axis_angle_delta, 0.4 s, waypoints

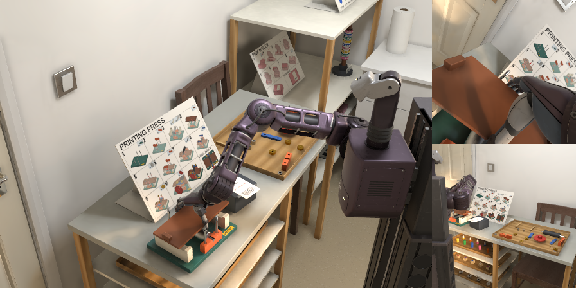R 581 -14 87, 4 -3 -100, 81 -58 5, 81, tips 14 -19 98, 18 99 98, 3 99 99, -11 99 97, -24 92 83. Base. Camera 459 1167 1153, 3 -84 -55, -100 -4 0

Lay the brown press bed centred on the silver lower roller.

position: 0.0 0.0 -0.4; rotation: 0.44 -0.83 0.33 0.2; thumb: -0.3 0.7 0.2; index: -0.1 -1.1 0.4; middle: 0.1 -0.8 0.2; ring: 0.0 -0.5 0.2; little: 0.0 0.1 -0.1
base: 0.0 0.0 0.0
